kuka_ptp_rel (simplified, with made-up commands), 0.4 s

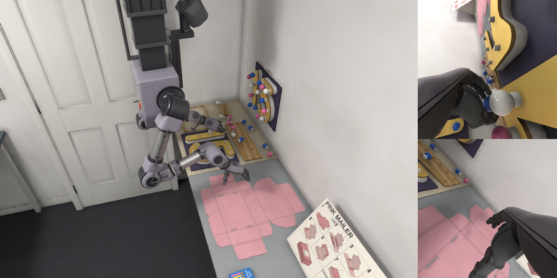R joints -33 8 138 0 -68 0, 295 -303 964, 1 -11 -99, 100 8 0, 96, tips 15 -12 123, 26 105 124, 5 106 125, -16 106 122, -40 102 103. L joints -24 -1 112 33 -31 -102, 413 236 875, 72 32 -61, -44 90 -5, 37, tips 15 -21 125, 23 -73 125, 5 -73 125, -12 -41 61, -27 -39 55. Torso joints 583. Base. Camera -141 -1256 2082, 23 74 -63, 95 -32 -2

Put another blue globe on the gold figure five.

R: PTP_REL {A1 0.16, A2 -0.17, A3 -0.04, A4 -0.03, A5 -0.09, A6 -0.14}
L: PTP_REL {A1 6.34, A2 4.88, A3 -0.67, A4 -2.05, A5 -6.63, A6 9.72}
L: GRIP(54.0)
L: SET_thumb({thumb_x -0.1, thumb_y 9.5, thumb_z 0.0})
L: SET_index({index_x 1.3, index_y -8.6, index_z 0.0})
L: SET_middle({middle_x 0.0, middle_y -8.2, middle_z 0.0})
L: SET_ring({ring_x 0.1, ring_y 2.0, ring_z 2.8})
L: SET_little({little_x 0.6, little_y 2.2, little_z 4.5})
